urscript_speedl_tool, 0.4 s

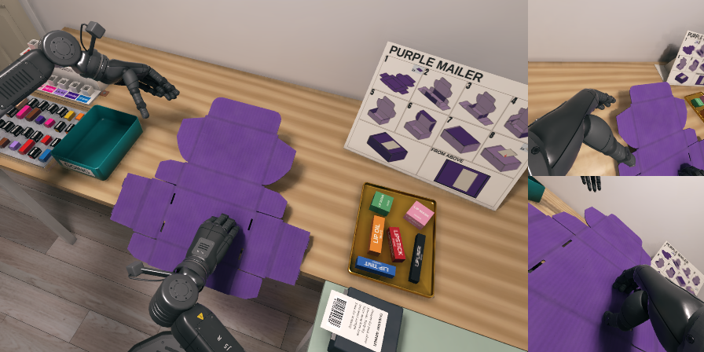R -102 735 321, 15 90 40, 31 -43 85, 47, tips 15 17 124, 21 79 125, 4 81 125, -12 84 122, -27 86 110. L -241 563 597, 60 66 -44, -38 -25 -89, 96, tips 15 12 123, 21 -106 124, 4 -106 125, -13 -107 122, -28 -104 102. Base. Camera 754, 1 83 56, 100 -2 0

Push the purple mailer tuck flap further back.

speedl(in_tool([0.000, -0.004, -0.003, -0.40, 0.00, 0.00]), a=5) # right
rq_move(112) # right
set_thumb([0.000, -0.010, 0.000]) # right
set_index([0.000, 0.005, 0.000]) # right
set_middle([0.000, 0.004, 0.000]) # right
set_ring([0.000, 0.000, 0.000]) # right
set_little([0.000, 0.000, 0.000]) # right
speedl(in_tool([0.075, -0.051, 0.018, -0.08, 0.29, -0.01]), a=5) # left
rq_move(0) # left
set_thumb([0.000, 0.000, 0.000]) # left
set_index([0.000, 0.000, 0.000]) # left
set_middle([0.000, 0.000, 0.000]) # left
set_ring([0.000, 0.000, 0.000]) # left
set_little([0.000, 0.000, 0.000]) # left
set_base([0.000, 0.000, 0.000])
